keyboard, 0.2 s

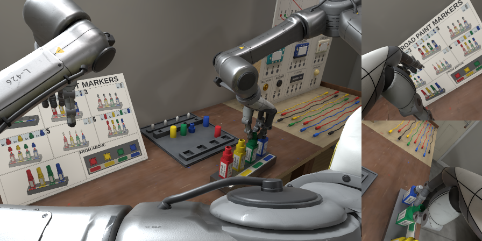R 237 398 731, 0 100 0, 87 0 50, 11, tips 16 37 134, 26 62 134, 7 67 136, -11 45 63. L -251 256 557, 0 100 0, 61 0 -79, 104, tips 9 10 133, 25 -112 135, 7 -113 135, -11 -113 131. Base. Camera 530, 1 44 90, 100 -3 0

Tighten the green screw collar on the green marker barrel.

R> s1 e24 x11 ring 0 1 -2
